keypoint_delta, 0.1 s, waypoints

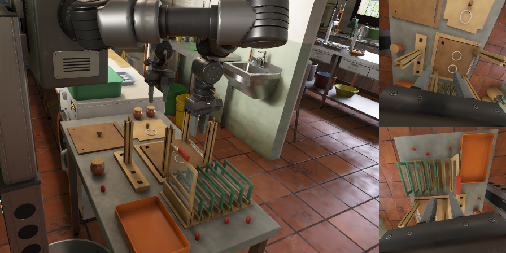R 84 455 885, 0 100 0, -77 0 -64, 30. L -74 477 1174, 1 100 0, 87 -1 50, 52. Base. Camera 762, 6 45 89, 99 -12 0

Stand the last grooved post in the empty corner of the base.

R499500500501500500501500500 L418504419499502498499500498 B500500500
